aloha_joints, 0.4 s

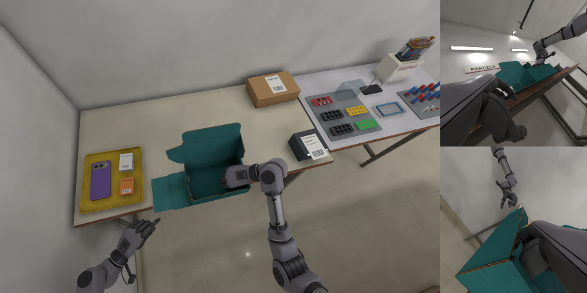R joints 31 -9 92 41 -97 -84, 592 -57 841, 38 22 -90, -10 97 20, 9, tips 15 29 124, 22 64 126, 5 44 74, -11 40 66, -27 38 59. L joints -1 35 88 135 -51 -98, 501 259 781, 55 -65 -53, -34 40 -85, 34, tips 15 -13 124, 23 -80 126, 5 -44 74, -11 -40 66, -27 -38 60. Torso joints 355. Base. Camera 342 78 1634, 45 -16 -88, -24 -97 5
[-0.025, 0.618, 1.537, 2.349, -0.892, -1.707, 0.35, 0.015, -0.013, 0.124, 0.023, -0.080, 0.126, 0.005, -0.044, 0.074, -0.011, -0.040, 0.066, -0.027, -0.038, 0.060, 0.534, -0.166, 1.603, 0.715, -1.695, -1.459, 0.10, 0.015, 0.029, 0.124, 0.022, 0.064, 0.126, 0.005, 0.044, 0.074, -0.011, 0.040, 0.066, -0.027, 0.038, 0.059, 0.355, 0.000, 0.000, 0.000]

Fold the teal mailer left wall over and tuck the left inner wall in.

[0.064, 0.565, 1.526, 2.223, -0.886, -1.604, 0.35, 0.015, -0.013, 0.124, 0.023, -0.080, 0.126, 0.005, -0.044, 0.074, -0.011, -0.040, 0.066, -0.027, -0.037, 0.059, 0.518, -0.156, 1.587, 0.730, -1.682, -1.461, 0.27, 0.025, 0.012, 0.126, 0.022, 0.064, 0.125, 0.005, 0.044, 0.074, -0.011, 0.040, 0.066, -0.027, 0.038, 0.060, 0.355, 0.000, 0.000, 0.000]
